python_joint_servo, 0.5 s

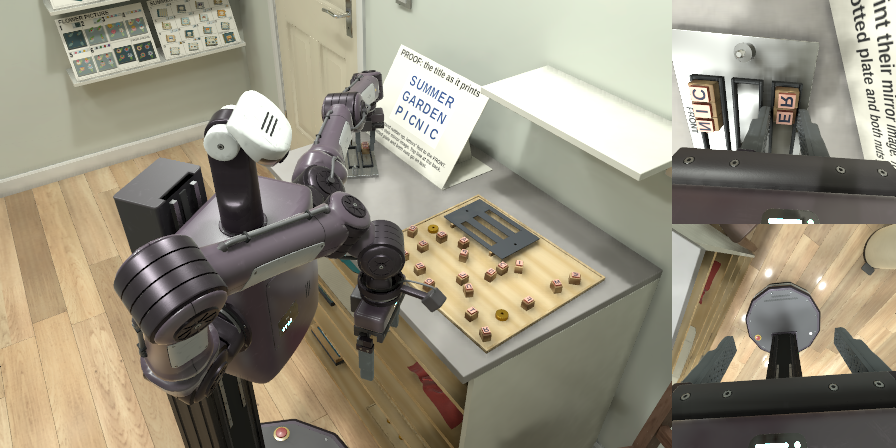R joints 160 21 -114 125 -51 54 -159, 306 -29 229, 0 0 -100, 0 -100 0, 110. L joints 50 105 -133 27 -26 71 -8, -64 855 36, 0 0 -100, 90 44 0, 30. Torso joints 624. Base. Camera 531 -653 1004, -34 71 -62, 92 39 -4
right.servo_j([2.790, 0.368, -1.983, 2.190, -0.882, 0.949, -2.783])
right.gripper.move(0.110)
left.servo_j([0.871, 1.830, -2.313, 0.463, -0.449, 1.246, -0.147])
left.gripper.move(0.030)
torso.move(0.624)
base.move(0.000, 0.000, 0.000)

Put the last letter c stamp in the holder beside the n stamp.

right.servo_j([2.790, 0.369, -1.984, 2.191, -0.882, 0.949, -2.785])
left.servo_j([0.813, 1.840, -2.255, 0.461, -0.476, 1.264, -0.171])
